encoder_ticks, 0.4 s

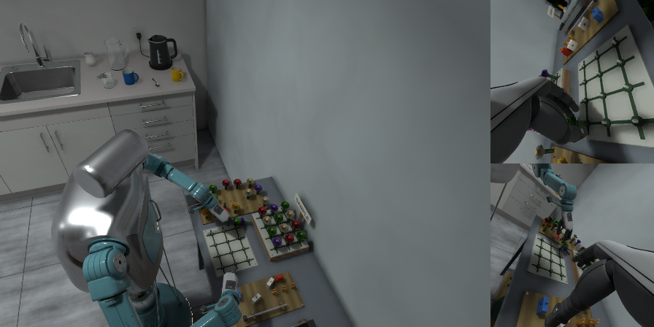R joints 28 49 -30 105 94 -66 -53, 412 -186 193, 5 25 -97, 19 95 26, 96, tips 15 -12 123, 21 106 124, 4 106 125. L joints 13 38 -38 118 15 -63 3, 417 191 88, 22 25 -94, -76 65 0, 28, tips 15 -25 125, 21 -68 125, 4 -68 125. Torso joints 428. Base. Camera 343 -749 1424, 11 70 -70, 99 -9 6
2364,2606,1712,3242,3122,1299,1446,96,15,-12,123,21,106,124,4,106,125,2192,2484,1611,3393,2215,1330,2086,28,15,-25,125,21,-68,125,4,-68,125,428,0,0,2048

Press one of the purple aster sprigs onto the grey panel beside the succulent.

2364,2606,1712,3242,3122,1299,1446,96,15,-12,123,21,106,124,4,106,125,2192,2484,1612,3393,2216,1330,2086,13,15,-33,125,21,-59,125,4,-61,125,428,0,0,2048
